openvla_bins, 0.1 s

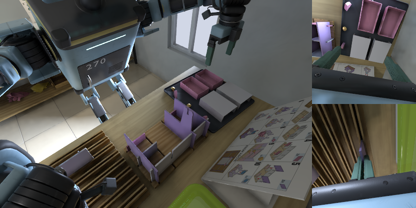R -157 287 376, 7 71 70, 66 50 -57, 4. L 243 -183 596, 4 68 73, 81 -45 38, 110. Base. Camera 1322, -4 -68 -73

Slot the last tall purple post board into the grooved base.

128 116 123 128 123 123 0 128 128 128 128 128 128 255 128 128 128
